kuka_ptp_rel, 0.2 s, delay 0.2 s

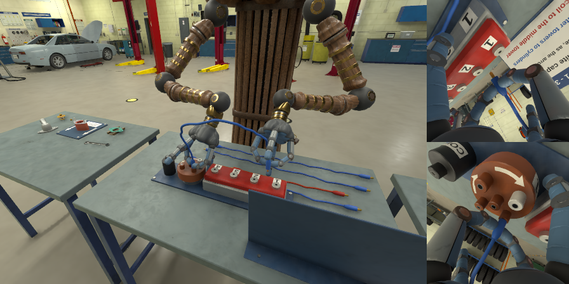R joints 44 47 -104 109 9 -94 1, 668 -122 111, 54 -24 -81, 40 92 0, 9, tips 0 -13 162, 116 0 176, -1 16 162, -123 0 174. L joints 84 38 -125 127 -10 -70 -33, 621 172 160, 77 -1 -63, 1 100 -1, 10, tips 0 14 162, 115 0 177, 0 -15 163, -116 0 176. Torso joints 534. Base. Camera 1211 215 592, -79 -34 -51, -39 92 -2

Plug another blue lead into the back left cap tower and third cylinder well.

R: GRIP(24.5)
R: SET_thumb({thumb_x 0.0, thumb_y -11.1, thumb_z 5.1})
R: SET_index({index_x 10.0, index_y 0.0, index_z -7.9})
R: SET_middle({middle_x 0.2, middle_y 14.6, middle_z 8.4})
R: SET_ring({ring_x -10.5, ring_y 0.0, ring_z -8.1})
L: GRIP(0.0)
